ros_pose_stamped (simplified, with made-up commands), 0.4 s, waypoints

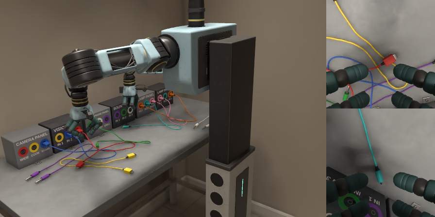R 476 -29 103, 0 0 -100, -54 84 0, 25, tips 19 -20 108, 19 21 109, -19 21 109, -19 -21 109. L 327 368 140, 0 0 -100, 26 97 0, 25, tips 19 21 109, 19 -20 109, -19 -20 109, -19 20 109. Base. Camera -643 1021 641, 62 -71 -33, -77 -64 -4
right_pose: {position: {x: 0.4759, y: -0.0288, z: 0.1035}, orientation: {x: -0.282, y: 0.959, z: 0.000, w: 0.000}}
right_gripper: {position: 0.0247}
right_thumb: {thumb_x: 0.0186, thumb_y: -0.0201, thumb_z: 0.1085}
right_index: {index_x: 0.0186, index_y: 0.0208, index_z: 0.1086}
right_middle: {middle_x: -0.0186, middle_y: 0.0207, middle_z: 0.1086}
right_ring: {ring_x: -0.0186, ring_y: -0.0205, ring_z: 0.1087}
left_pose: {position: {x: 0.3273, y: 0.3681, z: 0.1404}, orientation: {x: 0.132, y: 0.991, z: 0.000, w: 0.000}}
left_gripper: {position: 0.0245}
left_thumb: {thumb_x: 0.0186, thumb_y: 0.0205, thumb_z: 0.1093}
left_index: {index_x: 0.0186, index_y: -0.0202, index_z: 0.1088}
left_middle: {middle_x: -0.0186, middle_y: -0.0202, middle_z: 0.1088}
left_ring: {ring_x: -0.0186, ring_y: 0.0204, ring_z: 0.1091}
base: {forward: 0.0000, left: 0.0000, turn_left: 0.000}

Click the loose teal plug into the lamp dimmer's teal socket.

right_pose: {position: {x: 0.4865, y: -0.0310, z: 0.0821}, orientation: {x: -0.359, y: 0.921, z: 0.058, w: 0.142}}
right_gripper: {position: 0.0243}
right_thumb: {thumb_x: 0.0186, thumb_y: -0.0200, thumb_z: 0.1095}
right_index: {index_x: 0.0186, index_y: 0.0205, index_z: 0.1093}
right_middle: {middle_x: -0.0186, middle_y: 0.0205, middle_z: 0.1093}
right_ring: {ring_x: -0.0186, ring_y: -0.0203, ring_z: 0.1093}
left_gripper: {position: 0.0246}
left_thumb: {thumb_x: 0.0186, thumb_y: 0.0206, thumb_z: 0.1093}
left_index: {index_x: 0.0186, index_y: -0.0207, index_z: 0.1088}
left_middle: {middle_x: -0.0186, middle_y: -0.0206, middle_z: 0.1088}
left_ring: {ring_x: -0.0186, ring_y: 0.0205, ring_z: 0.1091}
base: {forward: 0.0001, left: 0.0000, turn_left: 0.001}
